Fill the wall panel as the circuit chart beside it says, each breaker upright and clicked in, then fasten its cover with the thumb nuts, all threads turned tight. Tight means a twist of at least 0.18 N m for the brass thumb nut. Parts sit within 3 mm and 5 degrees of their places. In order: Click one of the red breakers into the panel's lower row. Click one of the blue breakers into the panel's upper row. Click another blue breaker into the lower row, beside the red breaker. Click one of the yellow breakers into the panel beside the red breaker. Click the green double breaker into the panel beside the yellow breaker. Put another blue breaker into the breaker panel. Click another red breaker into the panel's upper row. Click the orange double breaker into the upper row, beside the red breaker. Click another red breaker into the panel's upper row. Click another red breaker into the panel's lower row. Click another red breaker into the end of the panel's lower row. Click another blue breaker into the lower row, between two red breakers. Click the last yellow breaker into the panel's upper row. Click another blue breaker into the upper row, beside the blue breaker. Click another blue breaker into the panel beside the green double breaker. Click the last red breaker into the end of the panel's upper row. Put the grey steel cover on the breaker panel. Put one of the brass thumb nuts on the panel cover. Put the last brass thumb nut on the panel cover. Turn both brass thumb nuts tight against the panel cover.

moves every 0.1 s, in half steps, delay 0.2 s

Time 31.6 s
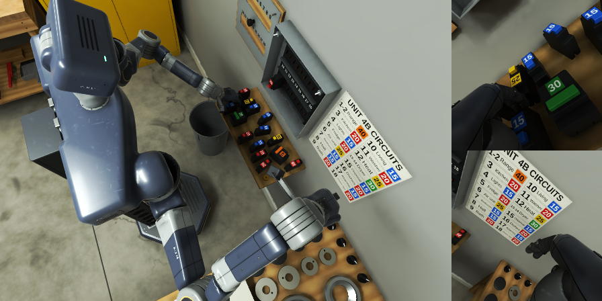C567 R558662282500600500590500544096t515488623i524605624m506606625r490540566l479539560e493662230 L516771426500600500410500456080t515501625i524406625m506406625r490460566l479461560e426701456

Lt500487501i500508501m500505500
Lt502461495i499519499m500518497r500500498l500500498
Lt505440483i498529497m499529493r500500497
Lt506436478i497533495m499532491l501500497
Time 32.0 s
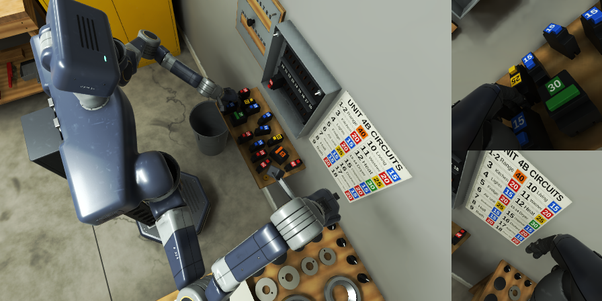C567 R558662282500600500590500544096t515488623i524605624m506606625r490540566l479539560e493662230 L516771426501600500410500456071t515497624i524412625m506411625r490460566l479461560e426701456

Li497534494m499533491r500500497
Lt505442481i498532495m500531492r500500497l501499497
Lt504449486i498528496m500527494
Lt503456491i499524498m500523496r500500497l500500498
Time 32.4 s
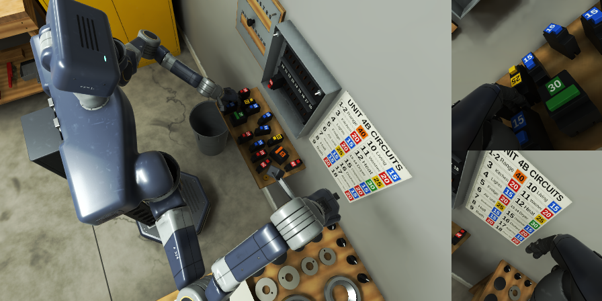C567 R558662282500600500590500544096t515488623i524605624m506606625r490540566l479539560e493662230 L516771426500600500410500456068t515494625i523411625m505411625r491460562l480461557e426701456

Lt502465494i499520499m500518497r500500497l500500498
Lt501473497i499515499m500514498l500500498
Lt500483499i499510500m500510499r500499497l500499498
Lt500489500i499507500m500507500l500499498
L497500499t500490500i500506500m500506500r499499498
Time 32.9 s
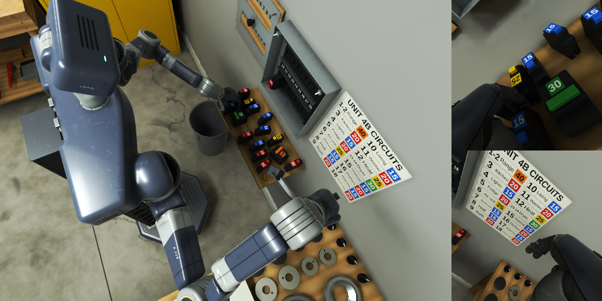C567 R558662282500600500590500544096t515488623i524605624m506606625r490540566l479539560e493662230 L516771426500600500410500456069t516495624i524411625m506411625r491460559l479460553e426701456

Lt501480499i499510500m500510499r499498500l500499500
Lt502463495i499518499m500517497
Lt504446486i498527497m499526494
Lt504443484i498529496m499528493
L498492501501500497500t506435477i497534494m499533491r500499499l500500499
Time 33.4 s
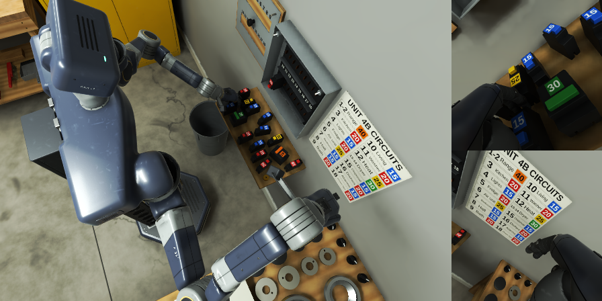C567 R558662282500600500590500544096t515488623i524605624m506606625r490540566l479539560e493662230 L516771426501600500410500456069t515496624i524412625m506412625r490458557l479459552e426701456

L498480501504500492500t507434474i497536493m500534490
L498464501507500485500l500499499
L496450499510500475500t507433473
L495440498515500469500e463510498
L496436495516500467500
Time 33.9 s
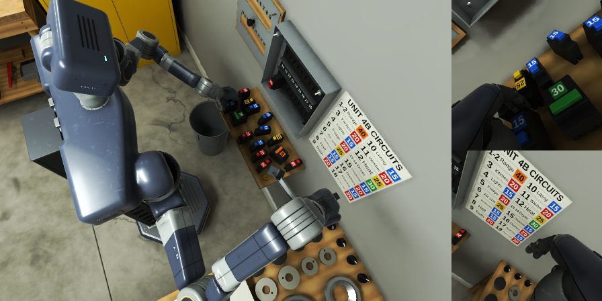C567 R559662282500600500590500544096t515488623i524605624m506606625r490540566l479539560e493662230 L516767426506600503410507457068t515495625i523412625m507412625r490457556l478459551e423702456

L503434484516500467500
L514430472518500466500
L524426460517502464500e511530477
L530424452515502465500e526528476
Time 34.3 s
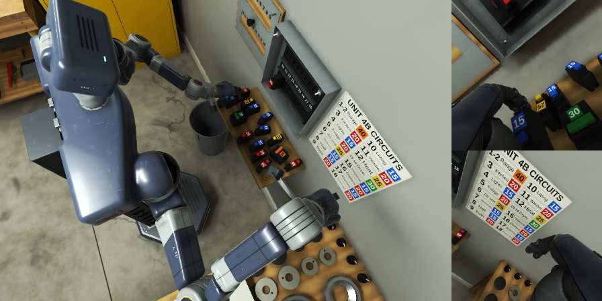C567 R558662282500600500590500544096t515488623i524605624m506606625r490540566l479539560e493662230 L517753425530594514415533459068t515495625i524413625m507412625r490457556l478458551e415705454

L531424449515500465500e537530472
L533424448515500465500e543528472
L532426451517502464500
L532426453517502464500
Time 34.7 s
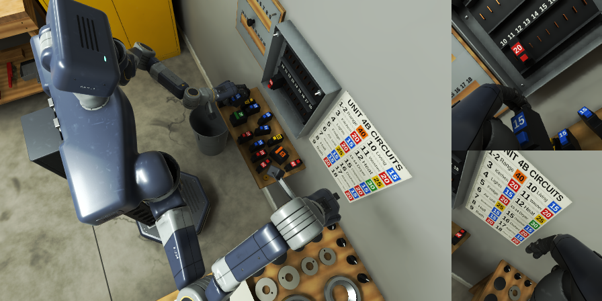C567 R558662282500600500590500544096t515488623i524605624m506606625r490540566l479539560e493662230 L524736416554581525427559465068t515495625i524413625m507412625r490457556l478458551e420712449

L532426451515500465500
L532424451515500465500e560508471
L532424451517500464500e565498475
L534424452517502464500e565496475
